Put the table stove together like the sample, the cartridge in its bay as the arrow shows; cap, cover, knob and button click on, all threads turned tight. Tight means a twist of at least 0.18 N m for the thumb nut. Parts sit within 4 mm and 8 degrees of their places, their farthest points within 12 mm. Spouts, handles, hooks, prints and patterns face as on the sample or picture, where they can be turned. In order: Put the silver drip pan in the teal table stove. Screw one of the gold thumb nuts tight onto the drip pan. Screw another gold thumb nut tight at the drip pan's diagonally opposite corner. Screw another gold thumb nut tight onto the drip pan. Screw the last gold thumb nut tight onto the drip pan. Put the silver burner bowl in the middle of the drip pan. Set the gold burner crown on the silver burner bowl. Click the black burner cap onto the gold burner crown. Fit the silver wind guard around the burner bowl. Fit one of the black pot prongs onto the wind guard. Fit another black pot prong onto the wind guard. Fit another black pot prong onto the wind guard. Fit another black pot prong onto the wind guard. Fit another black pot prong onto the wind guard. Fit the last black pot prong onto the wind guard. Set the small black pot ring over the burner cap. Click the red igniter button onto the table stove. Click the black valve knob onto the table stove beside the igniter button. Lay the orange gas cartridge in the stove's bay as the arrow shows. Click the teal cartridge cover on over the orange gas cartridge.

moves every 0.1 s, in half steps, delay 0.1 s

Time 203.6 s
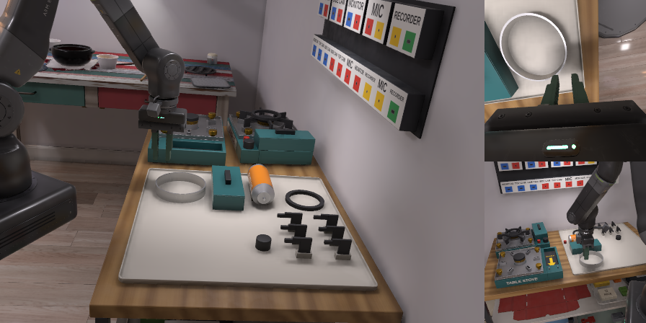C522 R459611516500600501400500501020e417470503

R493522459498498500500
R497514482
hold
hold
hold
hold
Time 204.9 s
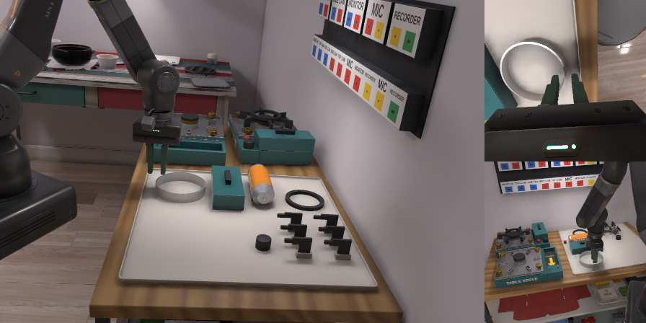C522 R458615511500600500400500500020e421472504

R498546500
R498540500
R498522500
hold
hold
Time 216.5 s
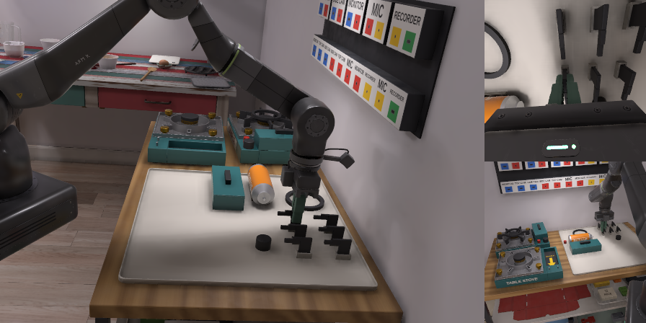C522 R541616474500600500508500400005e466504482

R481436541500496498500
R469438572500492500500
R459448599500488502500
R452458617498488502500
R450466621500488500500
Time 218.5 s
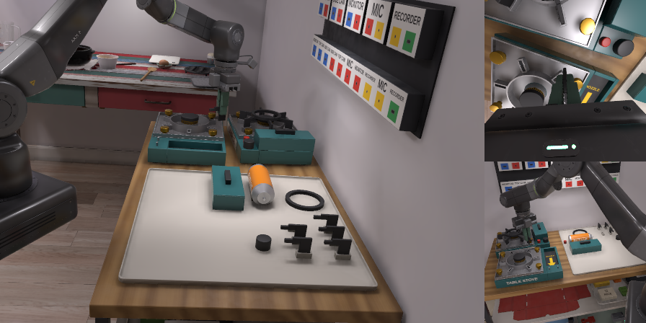C522 R492597596500600499552499415005e429499540

R462516592502490500500
R474518560502492500500
R486518533
R493510512
hold
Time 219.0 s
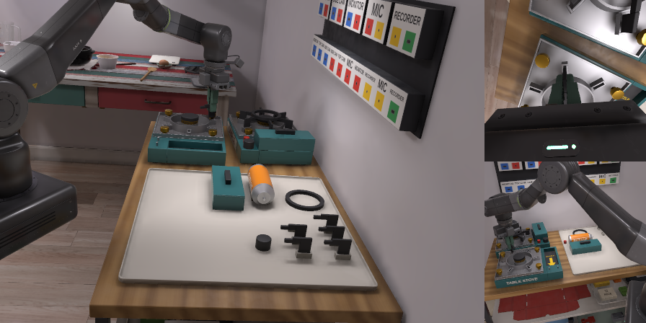C522 R485602611500600500557500418005e427507549

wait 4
R500498498
R500498496
hold
hold
hold
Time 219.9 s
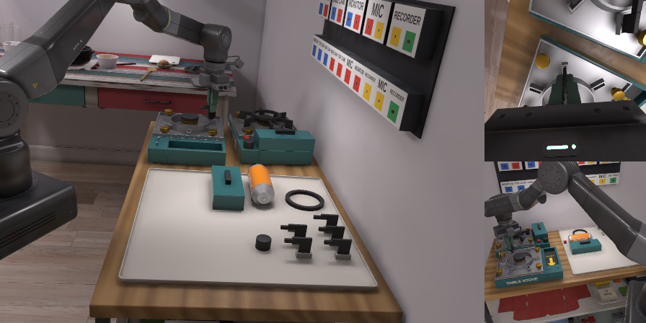C522 R485602611500600500557500418005e427507549

R500502500
R500508500
R500514498
R498518498
R498520498
R500526500
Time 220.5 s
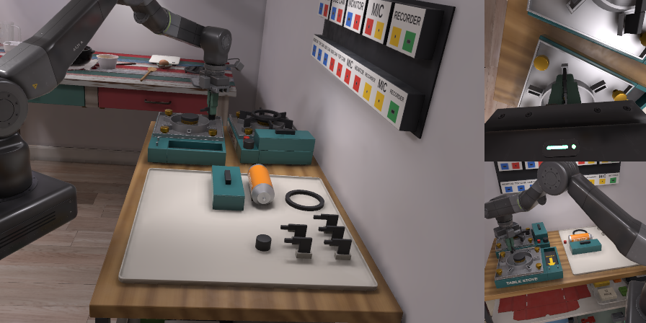C522 R486605611500600500557500418005e427509550

hold
R500500498
hold
hold
R498500500498500500511
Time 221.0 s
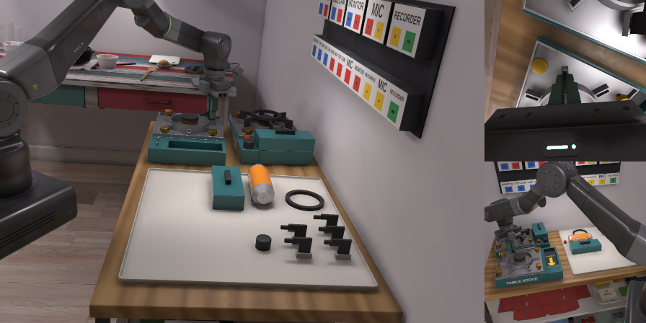C522 R486608611500600500557500418005e428509550

hold
hold
hold
R500498498
hold
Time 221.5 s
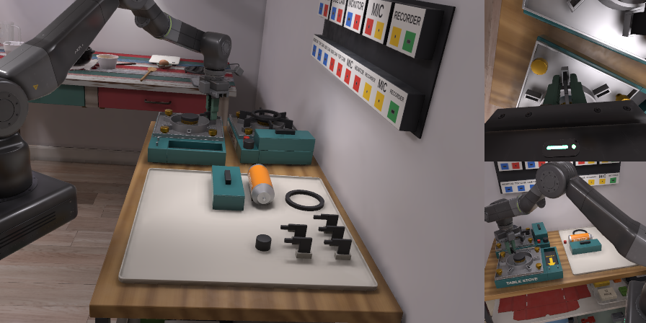C522 R486608611500600499557499418016e428510550

hold
hold
hold
hold
hold
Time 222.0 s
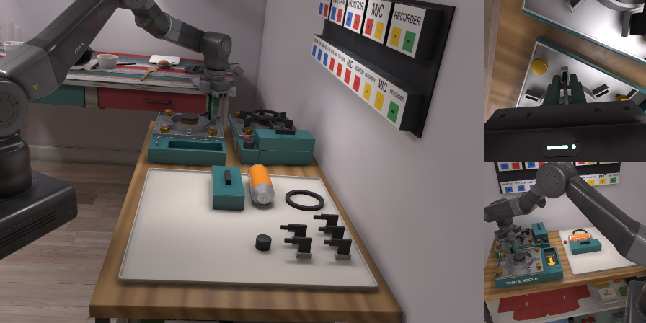C522 R486608611500600499557499418016e428510550

R498478498
R498458498502500500504
R501456490502502498500
R506468474
R518476447500506500500
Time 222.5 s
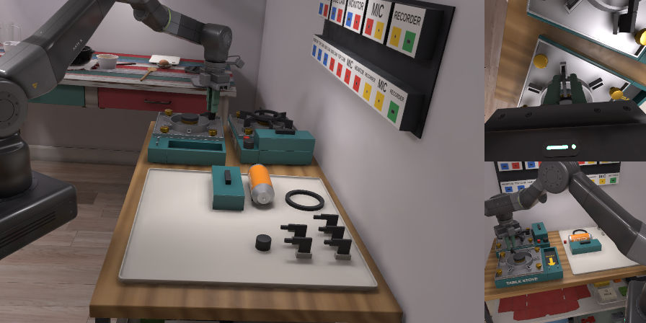C522 R486600609500600500556500417016e427505547

R529484420500508500500
R537490394500510500500
R542494379500512500500
R545496373500514500500
R545498373498514500500
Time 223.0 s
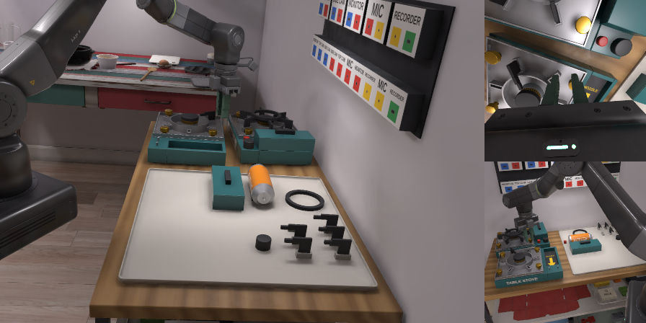C522 R497598581500600501548500412020e432494532

R545500373498512500500
R545500373500512500500
R543502371500512500500
R543502373498514500500
R545504373498514500500
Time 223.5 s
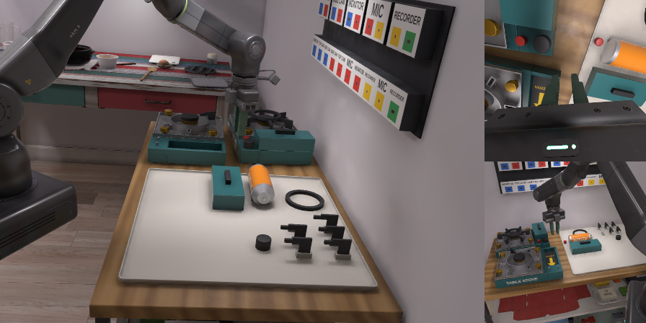C522 R510599546500600500537500407020e439488516

R545504373500512498500
R545504373500512498500
R545504373498514500500
R545506373498514500500
R543508373500512500500
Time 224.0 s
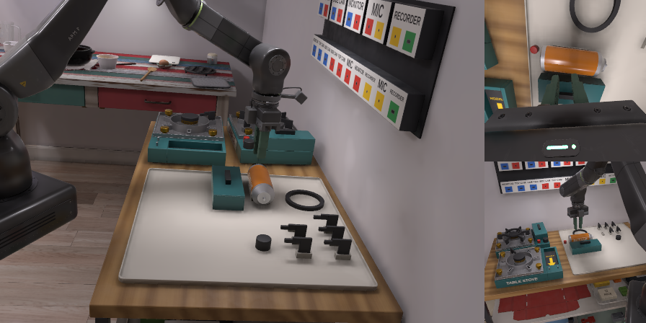C522 R523601512500600500525500403020e448489500

R543508375500512500500
R545510375500512500500
R545512375498512498500
R543514375498514498500
R540516384500512500500
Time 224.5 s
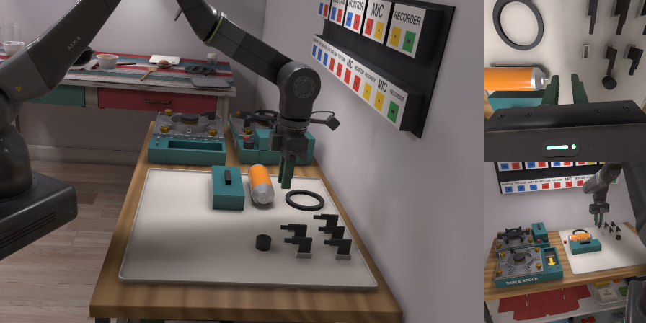C522 R536604479500600500513500401020e458494484

R535516398500510500500
R523518427498508500500
R513516457
R505508482
R500502494500502498500
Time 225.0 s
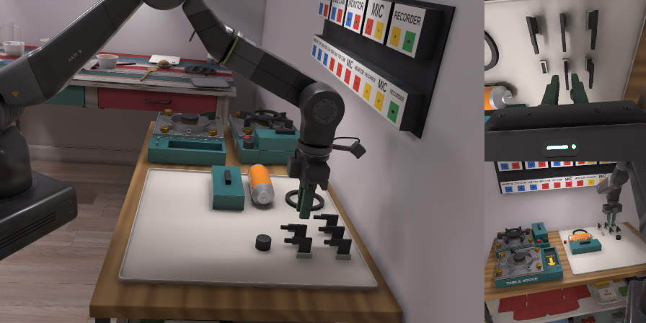C522 R542609461499600500508500400020e464501475

R498498500
hold
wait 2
R498498502
hold
hold
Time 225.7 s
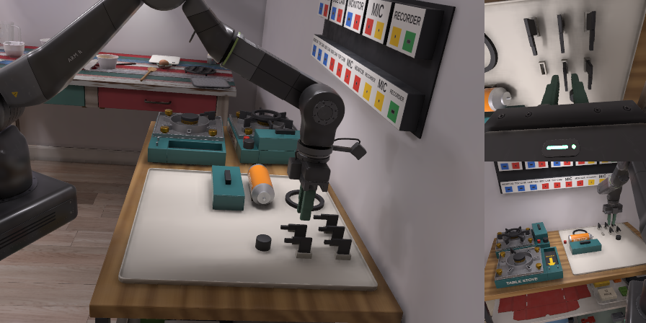C522 R542609461500600500507500400020e464501475

hold
R498512500
R498528500
R496538500
R496540500
